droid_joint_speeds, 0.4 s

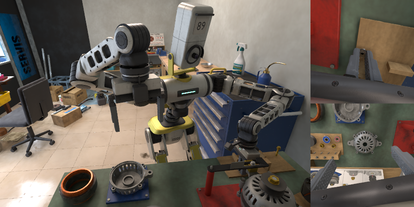R joints 144 52 -114 85 -59 113 -147, 401 -320 358, 0 0 -100, 0 100 0, 110. L joints 85 37 -95 112 -102 81 -31, 407 105 24, 9 -3 -100, -95 30 -10, 12. Torso joints 335. Base. Camera 786 -406 594, -86 30 -42, 34 94 -3

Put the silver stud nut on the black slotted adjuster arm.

[0.00, 0.00, 0.00, 0.00, 0.00, 0.00, 0.00, 0.00, 0.18, 0.04, 0.15, 0.12, 0.22, 0.20, 0.15, 1.00, 0.000, 0.000, 0.000, 0.000]
